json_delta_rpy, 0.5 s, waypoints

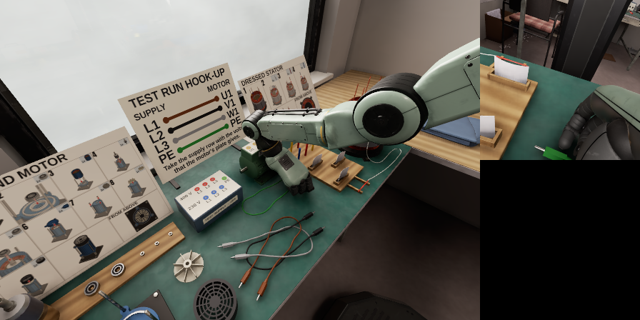R 550 -27 802, 2 -31 -95, -99 13 -7, 7, tips 22 37 129, 24 75 131, 8 52 90, -14 48 79. Camera 272 431 1362, 60 -47 -65, -66 -75 -7

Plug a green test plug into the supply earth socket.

{"arm": {"position": {"x": -0.1, "y": -1.1, "z": -2.4}, "rotation": {"roll": -0.8, "pitch": 0.0, "yaw": 0.0}, "grip": 0.00, "thumb": {"thumb_x": 0.0, "thumb_y": 5.9, "thumb_z": 0.0}, "index": {"index_x": 1.0, "index_y": -9.9, "index_z": 0.1}, "middle": {"middle_x": 0.0, "middle_y": 0.0, "middle_z": 0.1}, "ring": {"ring_x": 0.0, "ring_y": 0.0, "ring_z": -0.1}}}
